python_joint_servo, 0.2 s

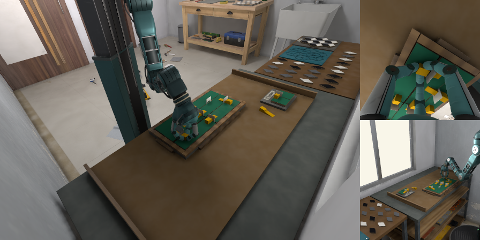R joints 54 21 103 16 -88 158, 367 -353 51, -2 -1 -100, -89 46 1, 14, tips 0 -11 151, 15 9 151, -15 8 151. Torso joints 636. Base. Camera 521 -842 563, -26 72 -64, 96 28 -7
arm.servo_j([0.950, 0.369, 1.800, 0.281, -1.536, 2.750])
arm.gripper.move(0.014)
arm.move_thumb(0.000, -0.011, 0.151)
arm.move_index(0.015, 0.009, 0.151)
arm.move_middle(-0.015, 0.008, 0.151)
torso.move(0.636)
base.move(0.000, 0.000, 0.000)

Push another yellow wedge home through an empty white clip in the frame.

arm.servo_j([0.952, 0.365, 1.812, 0.281, -1.544, 2.750])
arm.gripper.move(0.000)
arm.move_thumb(0.000, 0.007, 0.141)
arm.move_index(-0.014, -0.003, 0.132)
arm.move_middle(0.014, -0.005, 0.131)
